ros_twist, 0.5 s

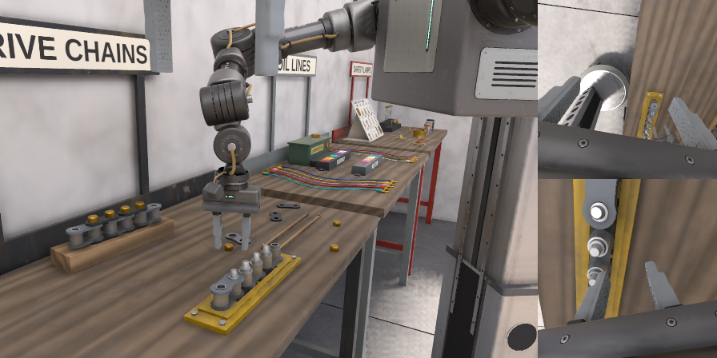R 449 -42 94, 0 1 -100, 98 -20 0, 44. L 481 380 448, -1 0 -100, 77 -64 0, 110. Base. Camera 470 760 440, -11 -96 -25, -99 11 3

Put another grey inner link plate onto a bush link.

right_twist: {linear: {x: -0.018, y: -0.184, z: -0.039}, angular: {x: -0.01, y: 0.00, z: 0.70}}
right_gripper: {position: 0.044}
left_twist: {linear: {x: 0.000, y: 0.000, z: 0.000}, angular: {x: 0.00, y: 0.00, z: 0.00}}
left_gripper: {position: 0.110}
cmd_vel: {linear: {x: 0.000, y: 0.000}, angular: {z: 0.000}}
